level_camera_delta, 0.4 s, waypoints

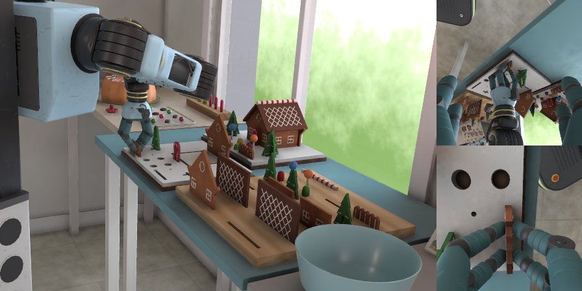R -216 485 1570, -1 100 -2, -89 -2 -46, 1, tips 19 -9 131, 19 9 131, -19 9 130, -19 -9 131. L -389 296 1638, 51 85 -14, 30 -2 95, 112, tips 19 66 131, 19 -66 131, -19 -66 131, -19 66 131. Base. Camera 1352, 2 29 96, 100 -6 0

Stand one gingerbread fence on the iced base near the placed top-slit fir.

R501501500500500500510t500493500i500507500m500507500r500493500 L500500500500500500500 B500500500
